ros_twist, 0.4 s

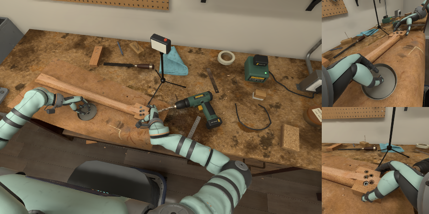R 423 -39 26, 16 69 -71, 97 -23 1, 67, tips 12 0 105, 18 79 106, 2 79 106. L 384 254 26, -25 -42 -87, -86 52 0, 7, tips 13 -25 104, 13 -54 105, 5 -36 62. Base. Camera 119 -211 750, 44 12 -89, 20 -98 -4

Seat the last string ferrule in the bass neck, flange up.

right_twist: {linear: {x: 0.000, y: 0.000, z: 0.000}, angular: {x: 0.00, y: 0.00, z: 0.00}}
right_gripper: {position: 0.052}
right_thumb: {thumb_x: 0.000, thumb_y: 0.000, thumb_z: 0.000}
right_index: {index_x: 0.000, index_y: 0.000, index_z: 0.000}
right_middle: {middle_x: 0.000, middle_y: 0.000, middle_z: 0.000}
left_twist: {linear: {x: -0.003, y: -0.004, z: 0.001}, angular: {x: 0.58, y: -0.33, z: 0.00}}
left_gripper: {position: 0.008}
left_thumb: {thumb_x: 0.000, thumb_y: 0.000, thumb_z: 0.000}
left_index: {index_x: 0.000, index_y: 0.000, index_z: 0.000}
left_middle: {middle_x: 0.000, middle_y: 0.000, middle_z: 0.000}
cmd_vel: {linear: {x: 0.000, y: 0.000}, angular: {z: 0.000}}
